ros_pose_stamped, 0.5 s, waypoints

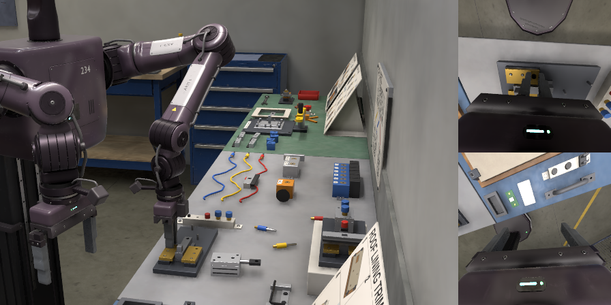R 384 -343 211, 0 0 -100, 0 -100 0, 110. L 341 68 48, -1 0 -100, -21 98 0, 14. Base. Camera 1018 -998 694, -41 86 -31, 90 43 -1
right_pose: {position: {x: 0.3840, y: -0.3425, z: 0.2108}, orientation: {x: -1.000, y: 0.000, z: 0.001, w: 0.001}}
right_gripper: {position: 0.1100}
left_pose: {position: {x: 0.3405, y: 0.0677, z: 0.0482}, orientation: {x: 0.105, y: -0.994, z: 0.000, w: 0.003}}
left_gripper: {position: 0.0145}
base: {forward: 0.0000, left: 0.0000, turn_left: 0.000}

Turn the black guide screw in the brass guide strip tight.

right_pose: {position: {x: 0.3840, y: -0.3428, z: 0.2107}, orientation: {x: -1.000, y: 0.000, z: 0.001, w: 0.000}}
left_pose: {position: {x: 0.3400, y: 0.0667, z: 0.0481}, orientation: {x: 0.447, y: -0.894, z: -0.002, w: 0.000}}
base: {forward: 0.0000, left: 0.0000, turn_left: -0.001}
